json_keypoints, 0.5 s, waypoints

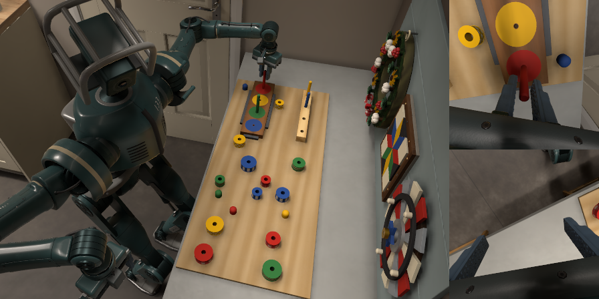R 291 -389 240, 0 0 -100, 0 100 0, 110. L 231 624 109, -1 0 -100, -99 14 1, 21. Base. Camera 660 -532 1121, -30 56 -78, 88 48 0
{"right": {"points": [291.2, -389.1, 359.6, 291.1, -454.1, 239.6, 291.0, -324.1, 239.6]}, "left": {"points": [231.9, 624.3, 228.6, 210.7, 627.4, 108.8, 251.3, 621.5, 108.5]}, "base": [0.0, 0.0, 0.000]}

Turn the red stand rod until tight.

{"right": {"points": [291.2, -389.3, 359.7, 291.2, -454.3, 239.7, 291.2, -324.3, 239.7]}, "left": {"points": [232.0, 623.2, 228.7, 225.9, 615.7, 108.7, 236.9, 632.4, 108.7]}, "base": [-0.2, 0.2, 0.000]}
